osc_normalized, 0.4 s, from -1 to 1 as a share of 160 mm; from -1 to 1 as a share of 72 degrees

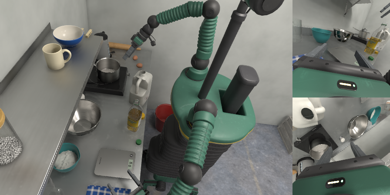R 511 -177 1294, 50 27 -83, 15 91 38, 70. L 420 462 995, 71 -70 -7, -70 -71 1, 110. Base. Camera 363 878 2072, -1 -69 -73, -99 -11 12

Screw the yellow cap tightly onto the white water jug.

[-0.170, 0.463, -0.437, -0.200, 0.034, 0.287, -0.27, 0.000, 0.000, 0.000, 0.000, 0.000, 0.000, -1.00, 0.000, 0.000, 0.000]
